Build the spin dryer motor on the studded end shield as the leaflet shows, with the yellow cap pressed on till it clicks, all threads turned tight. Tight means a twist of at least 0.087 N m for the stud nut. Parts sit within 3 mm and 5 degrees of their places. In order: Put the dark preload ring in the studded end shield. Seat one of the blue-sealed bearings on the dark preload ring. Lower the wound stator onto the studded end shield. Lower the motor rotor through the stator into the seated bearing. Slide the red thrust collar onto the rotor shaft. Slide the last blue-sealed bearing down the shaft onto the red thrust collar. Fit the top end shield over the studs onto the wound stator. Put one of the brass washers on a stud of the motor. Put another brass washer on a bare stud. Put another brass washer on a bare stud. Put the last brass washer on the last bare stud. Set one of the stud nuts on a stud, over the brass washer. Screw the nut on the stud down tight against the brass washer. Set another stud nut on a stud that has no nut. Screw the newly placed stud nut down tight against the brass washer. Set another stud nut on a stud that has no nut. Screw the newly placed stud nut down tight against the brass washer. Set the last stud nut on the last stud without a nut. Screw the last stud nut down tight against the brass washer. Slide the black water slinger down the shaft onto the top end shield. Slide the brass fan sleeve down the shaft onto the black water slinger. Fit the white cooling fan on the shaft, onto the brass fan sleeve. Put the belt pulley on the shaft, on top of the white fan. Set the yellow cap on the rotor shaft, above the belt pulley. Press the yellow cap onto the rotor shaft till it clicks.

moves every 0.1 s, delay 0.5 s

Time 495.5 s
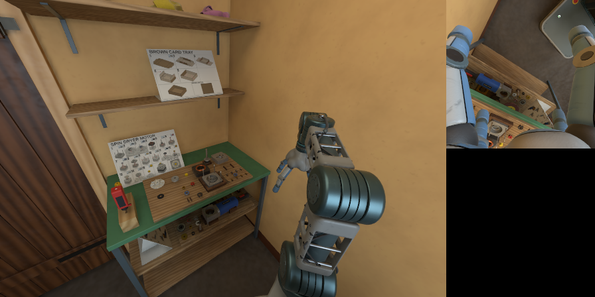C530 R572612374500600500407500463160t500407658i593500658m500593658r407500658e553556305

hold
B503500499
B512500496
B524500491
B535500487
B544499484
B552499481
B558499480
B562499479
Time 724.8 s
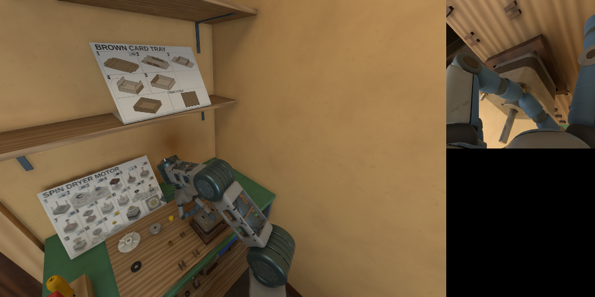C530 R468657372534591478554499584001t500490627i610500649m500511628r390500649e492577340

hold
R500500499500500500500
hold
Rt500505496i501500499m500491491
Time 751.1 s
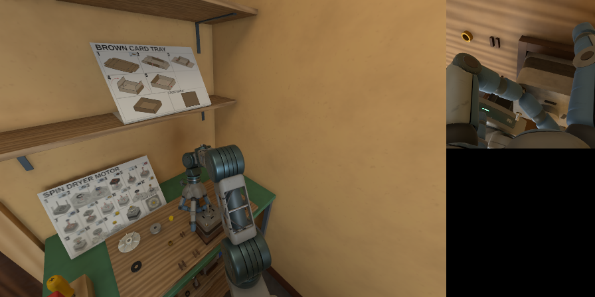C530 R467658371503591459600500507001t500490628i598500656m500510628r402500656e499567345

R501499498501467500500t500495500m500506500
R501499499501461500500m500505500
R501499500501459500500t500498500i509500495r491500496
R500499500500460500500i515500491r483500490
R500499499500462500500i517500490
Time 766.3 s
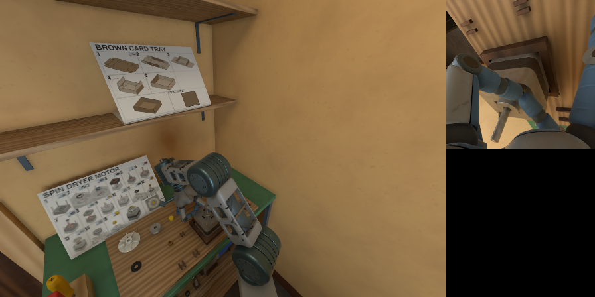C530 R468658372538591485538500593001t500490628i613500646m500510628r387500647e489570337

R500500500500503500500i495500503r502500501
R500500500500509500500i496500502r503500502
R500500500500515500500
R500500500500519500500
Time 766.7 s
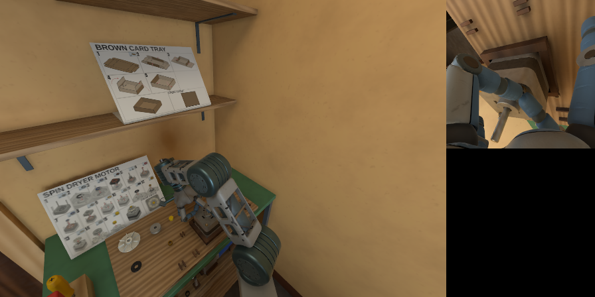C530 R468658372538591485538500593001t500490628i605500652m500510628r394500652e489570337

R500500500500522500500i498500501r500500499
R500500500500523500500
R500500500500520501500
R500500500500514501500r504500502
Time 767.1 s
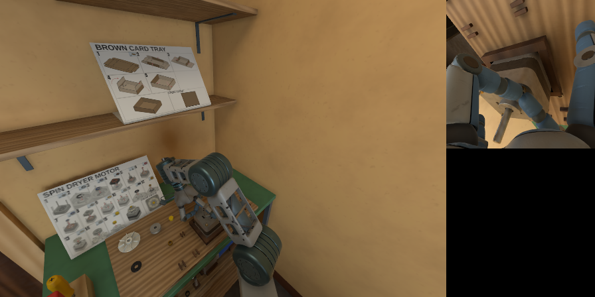C530 R468658372536591482546500589001t500490628i600500655m500510628r397500654e490570338

R500500500500509501500
R500500500500508500500
R500500499500508500500
R500500499500508500500
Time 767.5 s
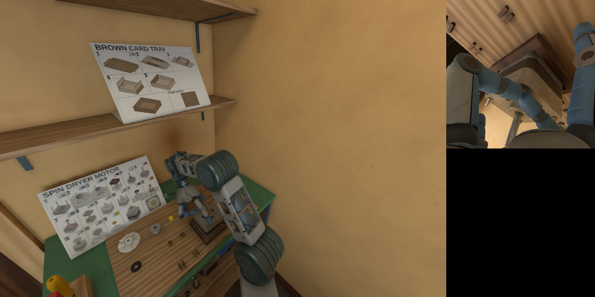C530 R468658371529591471571499571001t500490628i598500656m500510628r398500654e494570342

R500500500500508500500
R500500500500508500500
R500500500500499500500
hold
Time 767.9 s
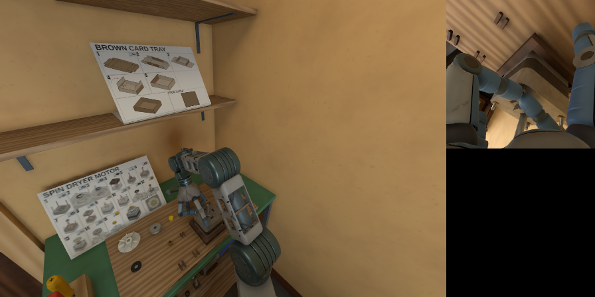C530 R468658371525591468579500561001t500490628i598500656m500510628r401500655e495569343

hold
hold
hold
Rt500513486m500481477r501500500
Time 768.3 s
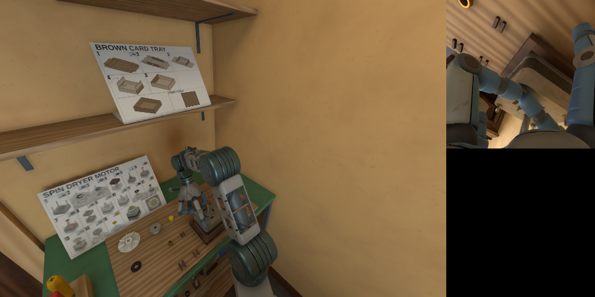C530 R468658371521591465585500553001t500490628i598500656m500510628r402500656e496568344

Rt500506494m500491491
Rt500499500m500501500r499500500
Rt500497500m500503500r499500500
Rt500495500m500505500
Rt500495500i511500494m500506500r490500494
Ri515500491m500504500r482500489
Ri516500490m500501499r481500487
Rt500505499i519500486m500494499r482500486
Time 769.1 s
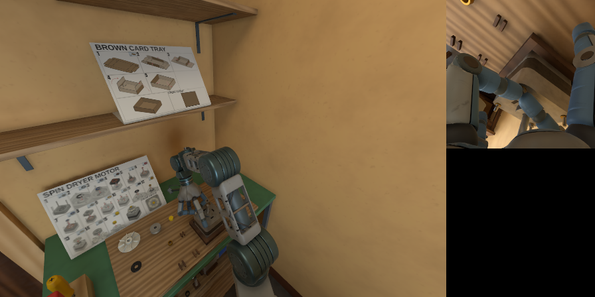C530 R468658371523591466583500555002t500490628i598500656m500511628r402500656e495568344

Rm500494499
R500500500500501500500t500505500
Rt500505500m500495500r497500498
R500500500500500500500t500505500m500495500
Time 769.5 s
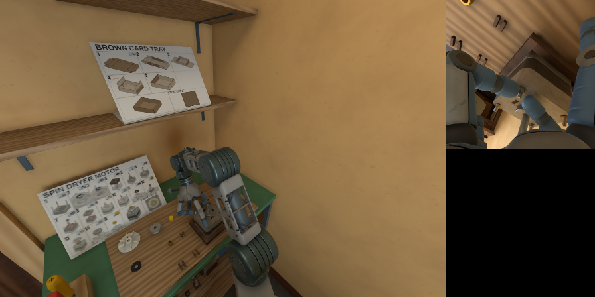C530 R468658371523591466583500555012t500484628i608500651m500516628r391500649e495568344

Rt500502497m500496496
Rt500507491i498500502m500487486r506500505
Rt500512484i494500505m500481475r506500506
Rt500514483i493500506m500479473r507500506
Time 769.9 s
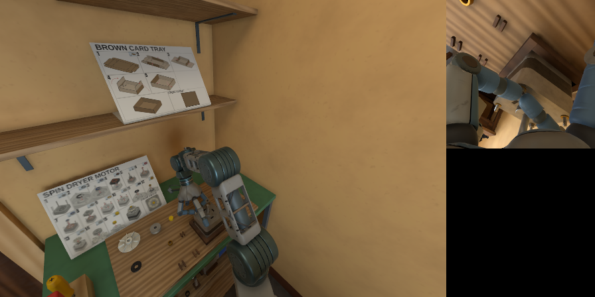C530 R468658371522591466584500555002t500489627i623500640m500511627r377500639e495568344

Ri493500506r507500505
Rt500512488i493500505m500482479r507500505
Ri493500505r507500505
Ri493500505r507500505
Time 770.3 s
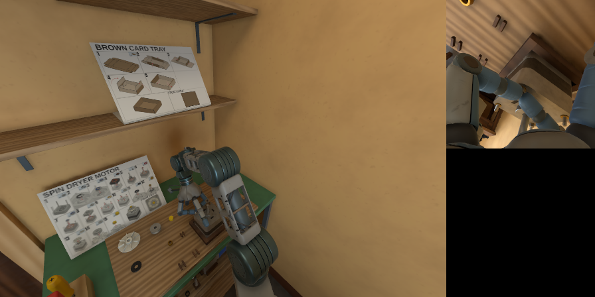C530 R468658371522591466584500555001t500490628i623500639m500510628r378500640e495568344

Ri493500505r507500505
R500501499i493500505r507500504
Ri495500503m500481478r506500504
Ri499500501
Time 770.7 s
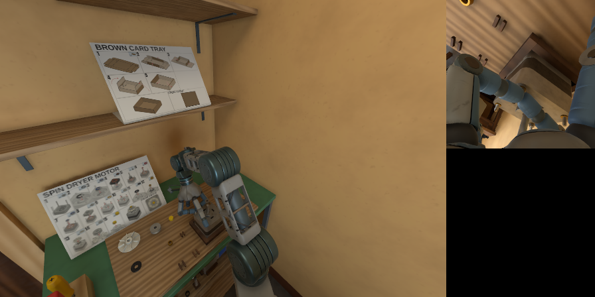C530 R468658371522591466584500555000t500492625i614500646m500508626r386500647e495568344

Ri502500499r504500502
R500501499500503500500i500500499r501500500
R500501499500508500500i502500499m500481477r499500499
R500501499500514500500i501500499r501500500
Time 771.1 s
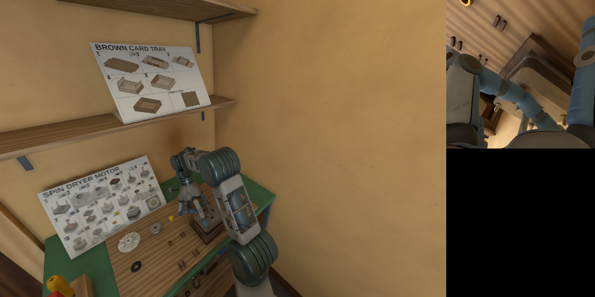C530 R467658371522591466584500555000t500492626i607500652m500508626r394500652e495568344

R500501499500518500500i497500501r503500501
R500501499500520500500i498500501r504500502
R500501499500521500500i496500502r504500502
R500501499500521500500i495500503
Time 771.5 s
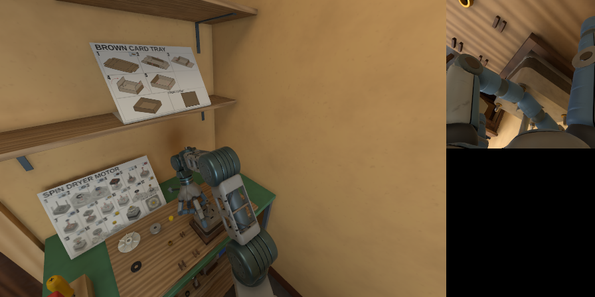C530 R467657371521591465586500552000t500492626i606500652m500508626r398500654e495568344

R499501498500520500500
R499501498500512500500
R499501498500504500500
hold
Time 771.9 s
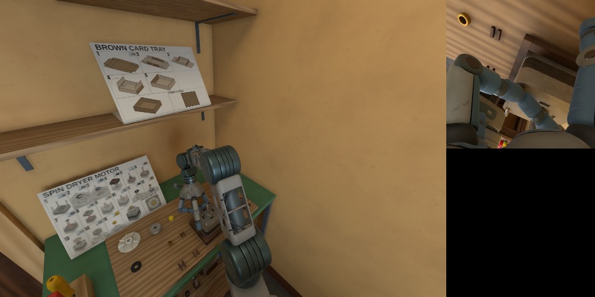C530 R467657371511591461596500527000t500492626i605500652m500508626r400500655e496567344

hold
R500500500
hold
hold
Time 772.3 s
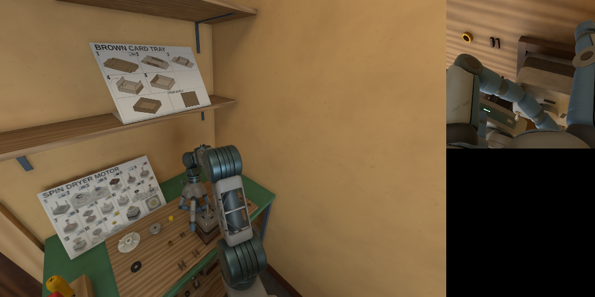C530 R467657371502591460600500506000t500491626i600500655m500508626r402500656e497566344

hold
R500500500
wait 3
R499501499t500509490m500486484
Rt500503498m500495496
R499501498t500499500m500501500
Rt500496500m500504500
Rt500494500i502500499m500506500r498500499
Rt500493501i513500492m500508501r486500492
Rt500496501i517500489r482500489
Ri517500488m500503501r482500488
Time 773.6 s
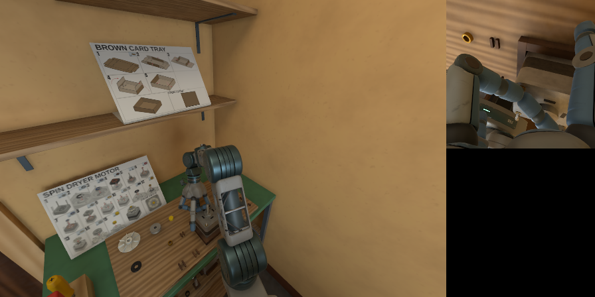C530 R467657371502592460600500505000t500491627i600500655m500508626r402500656e497566344

R500500500500498500500i512500491m500500501r486500490
R501500500500484500500i509500493r490500492
R501500500500469500500i506500495r493500494
R500500501500463500500
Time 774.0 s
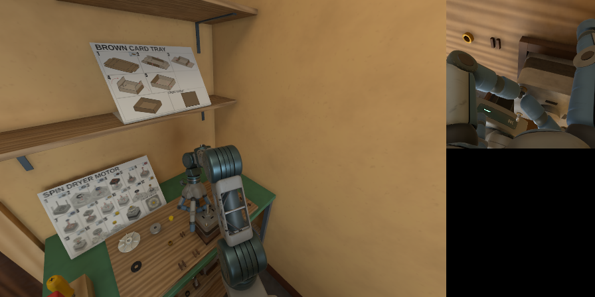C530 R467658371502591460600500505010t500485627i606500652m500514627r396500653e497566344

R500500501500464500500i502500498
R500500500500477500500r499500499
R499499499
hold
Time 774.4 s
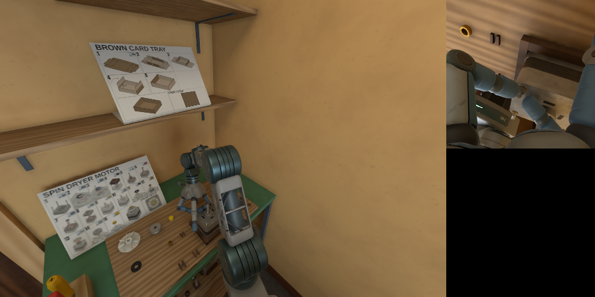C530 R467658371509591461598500521012t500484627i621500641m500516628r379500641e497566344

hold
Rt500505500m500495500
hold
Rt500505500m500495500
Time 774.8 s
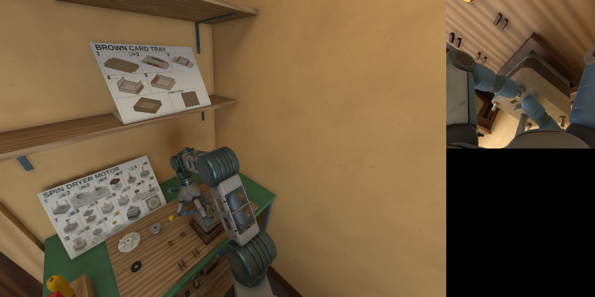C530 R468658371523591467581501559012t500484627i624500639m500515628r376500638e494568343

Rt500505500m500495500
Rt500505500m500495500
Rt500500499m500499499
R501501500t500505494i499500501m500490490r503500503
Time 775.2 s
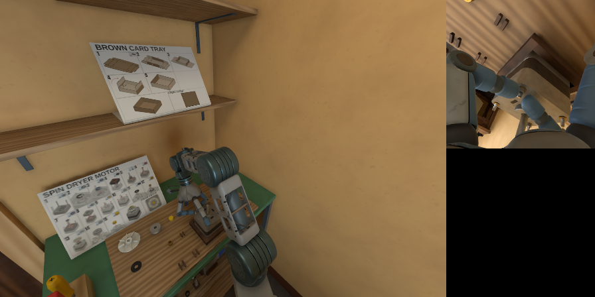C530 R467658371524591467581500559008t500486627i624500638m500513628r376500638e494568343

Rt500510488i496500504m500483479r505500504
Rt500511488i493500506m500481477r507500506
Rt500509491i493500506m500483481r507500505
Rt500510489i493500506m500482478r507500505
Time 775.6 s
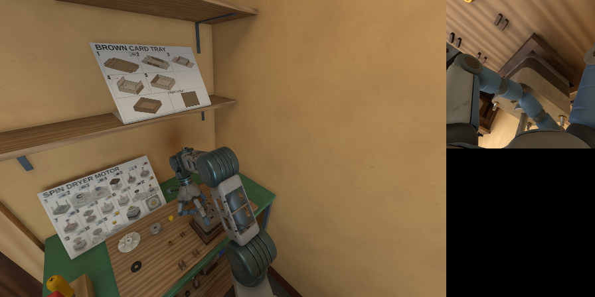C530 R467657371523591467581500559001t500491629i624500638m500511630r376500638e494568343

Rt500512488i493500505m500480475r507500505
Rt500512487i493500505m500480474r507500505
Rt500513487m500479473r507500505
Ri493500504r507500504
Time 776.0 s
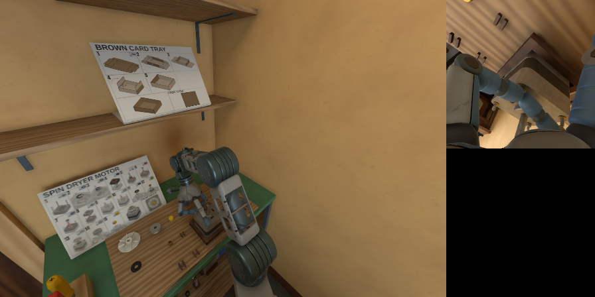C530 R468658371524591467581500559000t500491626i621500641m500510628r380500642e494568343

Ri494500504r507500504
R500500500500500500500i494500503r508500504
R500500499500504500500i495500503
R500500499500509500500r505500503
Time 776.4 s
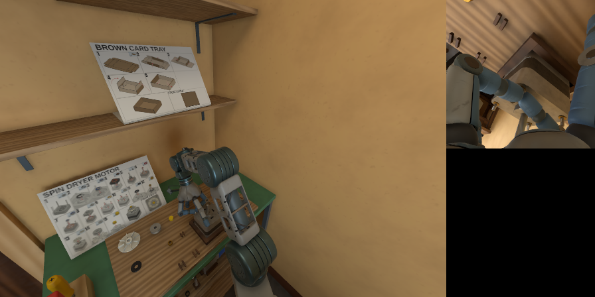C530 R468658371524591467581500559000t500491626i611500648m500510628r389500648e494568343

R500500499500515500500i496500502r504500502
R500500499500520500500
R500500499500522500500
R500501499500522500500i498500501m500481477r501500501e506499503
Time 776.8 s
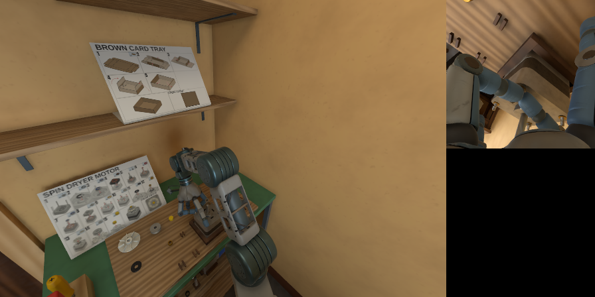C530 R468658371524591467582500558000t500491626i605500653m500510628r398500653e494568343

R500501499500522500500
R500501499500520501500
R499501499500513500500
hold
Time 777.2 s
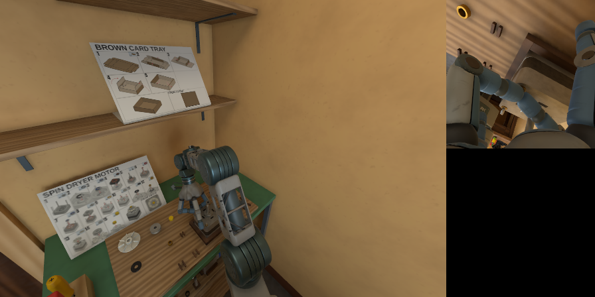C530 R467658371515591462593500536000t500492627i600500655m500507626r402500655e495567343

hold
R500500500500500500500t500513485i499500500m500481478
hold
hold
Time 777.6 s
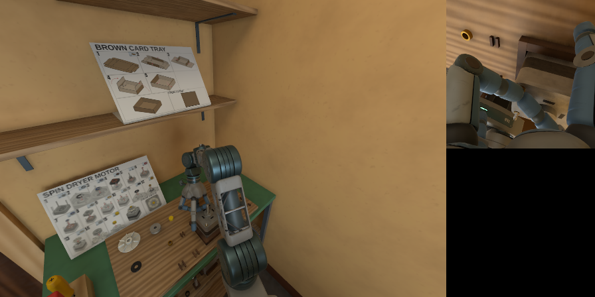C530 R467657371503591460600500507000t500491627i599500656m500507626r403500656e497566344

hold
R499500499t500512487m500484482
R499501498500499500500t500505495m500492493
Rt500499500m500501500
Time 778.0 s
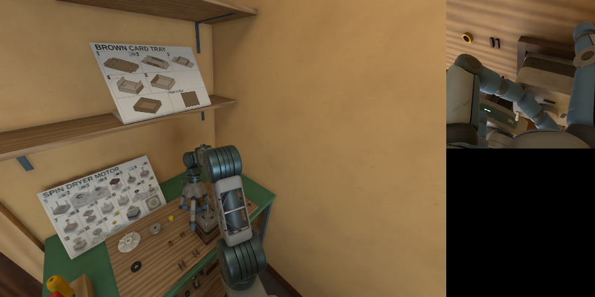C530 R467657371502591459600500505000t500491627i598500656m500507626r403500656e497566344

R499501498500500500500t500497500m500503500
Rt500495500m500505500
Rt500493501i511500494m500507501r489500494
Ri518500490m500508502r483500490
Rt500498500i518500489m500505501r483500489
R500500501500497500500i515500489m500502501r485500489
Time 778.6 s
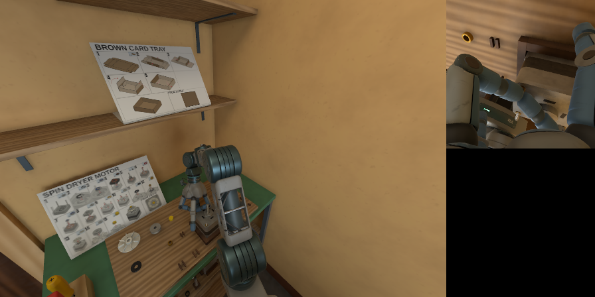C530 R467657371502591459600500505000t500491627i598500656m500508626r403500656e497566344

R500500501500483500500i509500493r488500491
R501500500500468500500i506500494m500499500r492500494
R501500500500460500500i505500496m500499500r495500496
R500499500500462500500r498500498
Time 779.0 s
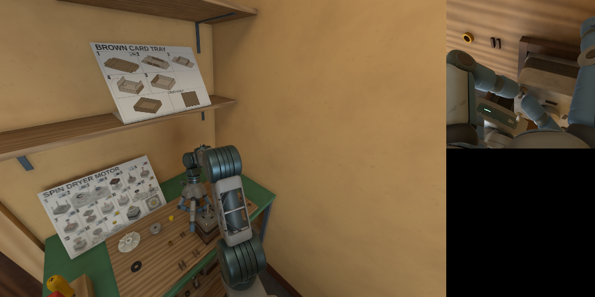C530 R467658371502591459600500505012t500484628i609500650m500515627r392500650e497566344

R500499499501476500500
R500500499r499500499
Ri501500499
hold
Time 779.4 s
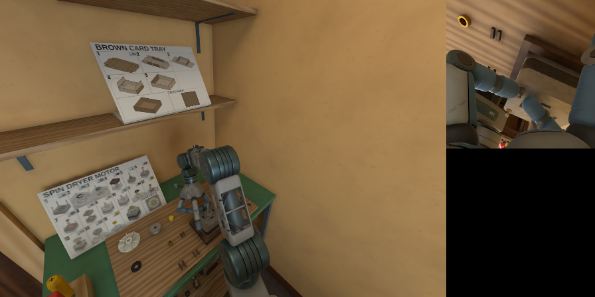C530 R467658371512591461596500529012t500484627i620500641m500516627r378500640e495567344

Rt500505500m500495500
hold
Rt500505500m500495500
Rt500505500m500495500
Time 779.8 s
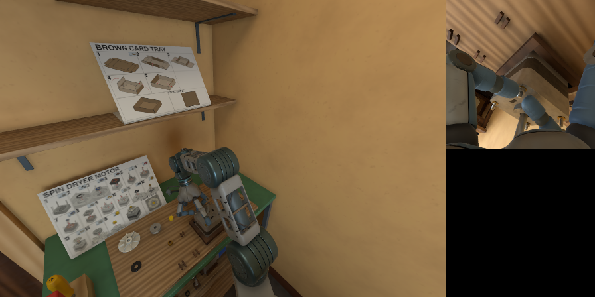C530 R468658371525592468579500562012t500485627i623500639m500515627r376500638e494568343

Rt500505500m500495500
Rt500502498m500496497r501500501
Rt500507491i497500503m500487486r505500504
Rt500512484i494500505m500481475r507500506
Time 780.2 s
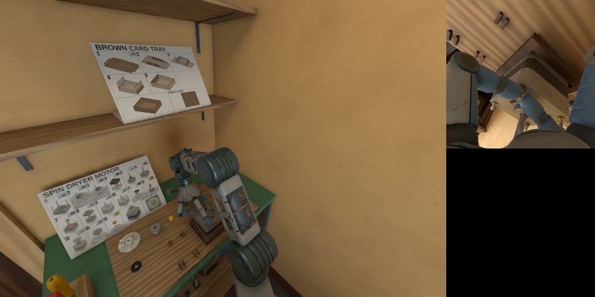C530 R468658371525592468579500562005t500488627i624500638m500512627r376500638e494568342

Rt500514483i493500506m500479473
Ri493500506r507500505
Ri493500505r507500505
Ri493500505r507500505
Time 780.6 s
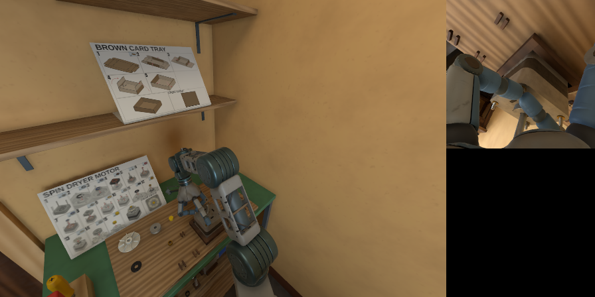C530 R468657371525592468579500562001t500490629i624500638m500511629r376500638e494568342

Ri493500505r507500505
Ri493500505r507500505
Ri493500505r507500504
Ri495500503r507500504
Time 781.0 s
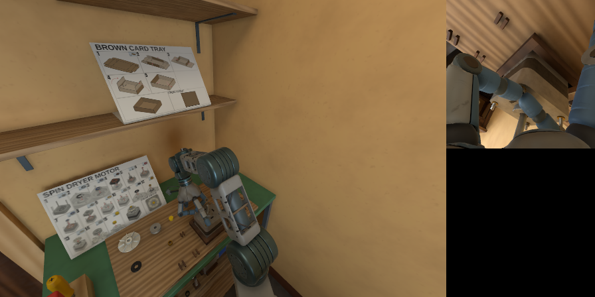C530 R468658371525592468579500562001t500490628i617500645m500510628r384500645e494568342

Ri499500500r506500503
R500500500500501500500i502500499r506500503
R500500500500506500500i499500500r505500503
R500500500500513500500i497500502r504500502
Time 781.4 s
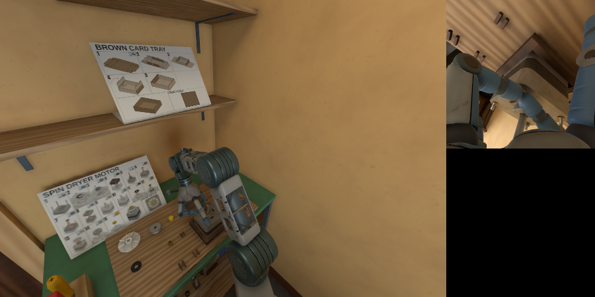C530 R468658371525592468579500562001t500490628i608500651m500510628r392500651e494568342

R500500500500518500500i499500501
R500500500500520500500i498500501
R500500500499516500500t500512488i500500499m500482479
R500501499500511500500i502500499
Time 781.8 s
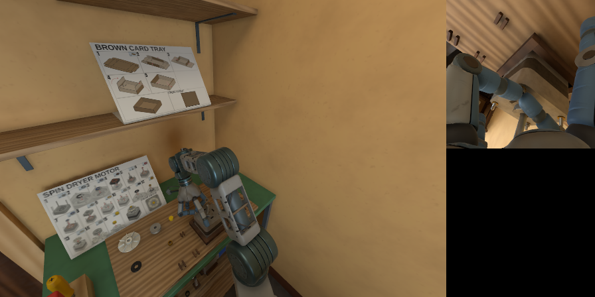C530 R468658371524592468580500560001t500490628i607500652m500510628r399500654e494568342

R500501499500508500500i499500500
R500501499500507500500i496500502
R500501499500507500500i499500500
R500501499500508500500i497500501
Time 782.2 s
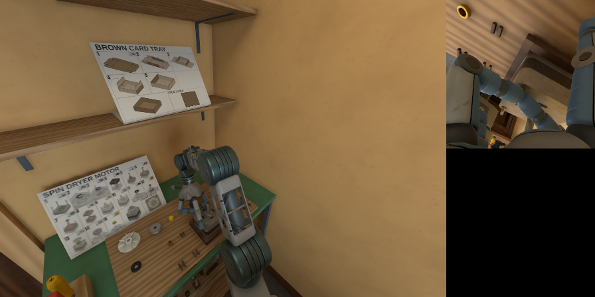C530 R467658371515591463592500538000t500492626i604500653m500508625r403500656e495567343

R500501499500513500500i497500501
R500501499500517500500
R500501499500512500500t500513486i496500502
hold
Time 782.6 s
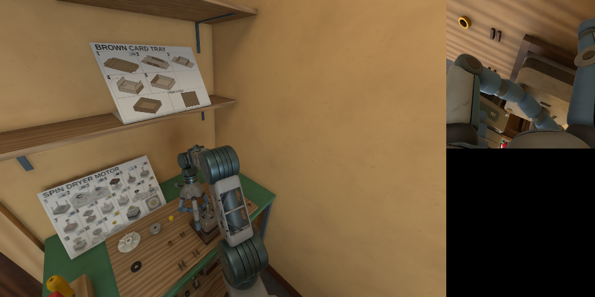C530 R467657371510591461596500526000t500492626i602500654m500508626r403500656e495566343

R500501499500501500500
hold
hold
R500500500500500500500
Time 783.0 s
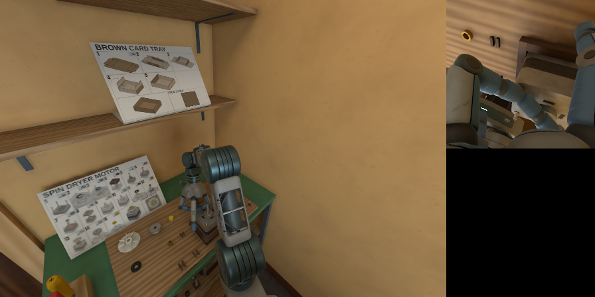C530 R467657371502591460600500507000t500492626i599500655m500508626r403500656e496566343

hold
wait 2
R500501499t500511488m500484482
R499501499500499499500t500505495m500493493
Rt500499500m500501500
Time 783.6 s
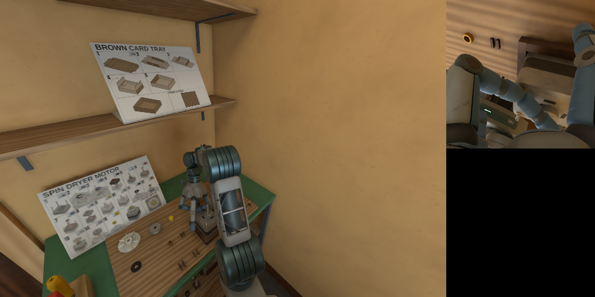C530 R467657371501591459600501504000t500492627i597500656m500508626r403500656e497566343

R499501499500500500500t500497500m500503500
Rt500495500m500505500
Rt500493501i511500494m500507501r489500494
Ri517500490m500507502r483500490
Rt500498501i521500487m500504502r479500487
R501500500500497500500i516500489m500501501r484500489
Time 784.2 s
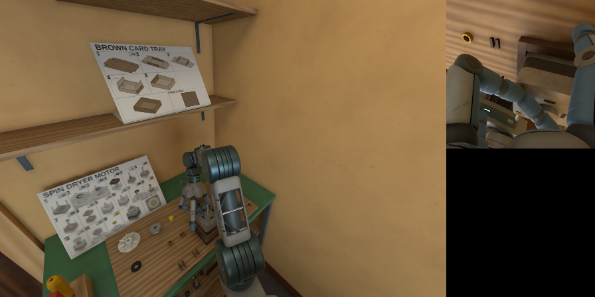C530 R467657371502591459600500505000t500492626i597500656m500508626r403500656e496566343

R501500500500484500500i512500491r489500491
R501500500500470500500r493500494
R500500500500463500500i504500496
R500500500500464499500
